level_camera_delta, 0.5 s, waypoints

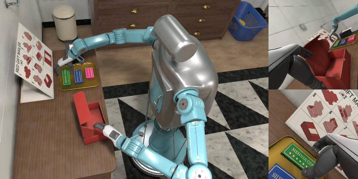R -340 1178 1040, -2 100 -1, -97 -3 -22, 62, tips 15 9 124, 21 85 125, 4 86 126. L -51 1083 573, -33 85 41, 77 49 -40, 96, tips 15 12 123, 22 -106 124, 4 -106 125. Base. Camera 1234, 7 78 62, 100 -8 0

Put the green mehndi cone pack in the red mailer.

R500500500500500500501t500500501i500500500m500500501 L500481482518507498500t500499500i500500500m500500500 B500499500
